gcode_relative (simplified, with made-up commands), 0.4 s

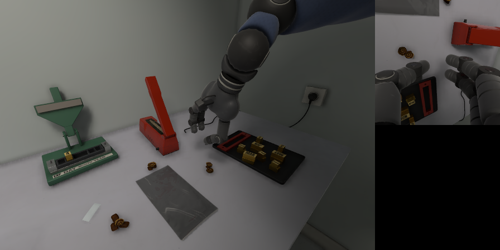R 708 -184 121, 45 5 -89, 88 10 46, 28, tips 0 -26 177, 15 24 178, -15 25 179. Base. Camera 329 82 370, 79 -44 -44, -48 -87 0

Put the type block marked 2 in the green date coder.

G91 G1 X-19.7 Y-98.4 Z-12.1 A-1.5 B17.5 C-7.4 S28.4
